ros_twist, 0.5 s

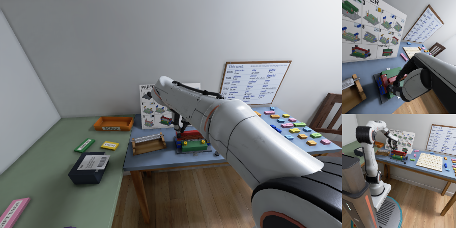R 553 32 142, 1 1 -100, 64 -77 0, 9, tips 22 44 176, 23 85 178, 9 64 89, -14 61 80, -31 59 72. Base. Camera 29 147 577, 84 -9 -54, -11 -99 0

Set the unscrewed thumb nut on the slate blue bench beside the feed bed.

twist: {linear: {x: -0.117, y: -0.027, z: -0.016}, angular: {x: 0.00, y: 0.01, z: -0.67}}
gripper: {position: 0.000}
thumb: {thumb_x: 0.000, thumb_y: 0.000, thumb_z: 0.000}
index: {index_x: 0.000, index_y: 0.000, index_z: 0.000}
middle: {middle_x: 0.000, middle_y: 0.000, middle_z: 0.000}
ring: {ring_x: 0.000, ring_y: 0.000, ring_z: 0.000}
little: {little_x: 0.000, little_y: 0.000, little_z: 0.000}
cmd_vel: {linear: {x: 0.000, y: 0.000}, angular: {z: 0.000}}
